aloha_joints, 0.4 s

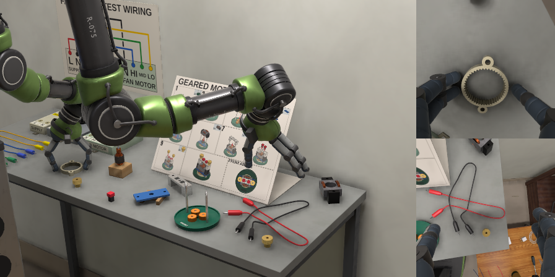R joints 22 0 98 36 -101 55, 494 -311 183, 33 -7 -94, 19 -97 14, 126, tips 0 -75 146, 12 74 147, -12 74 147. L joints 19 -2 71 -30 -95 -47, 336 364 16, 0 0 -100, -84 54 -1, 72, tips 0 45 145, 12 -43 146, -12 -44 146. Torso joints 832. Base. Camera -538 -1267 855, 60 69 -39, 74 -67 -4
[0.327, -0.034, 1.239, -0.524, -1.665, -0.825, 0.57, 0.000, 0.045, 0.145, 0.012, -0.043, 0.146, -0.012, -0.044, 0.146, 0.385, -0.006, 1.702, 0.630, -1.765, 0.959, 1.00, 0.000, -0.075, 0.146, 0.012, 0.074, 0.147, -0.012, 0.074, 0.147, 0.832, 0.000, 0.000, 0.000]

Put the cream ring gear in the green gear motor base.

[0.326, -0.033, 1.235, -0.525, -1.663, -0.822, 0.36, 0.000, 0.038, 0.146, 0.012, -0.034, 0.147, -0.012, -0.037, 0.147, 0.385, -0.006, 1.703, 0.630, -1.766, 0.960, 1.00, 0.000, -0.075, 0.146, 0.012, 0.074, 0.147, -0.012, 0.074, 0.147, 0.832, 0.000, 0.000, 0.000]
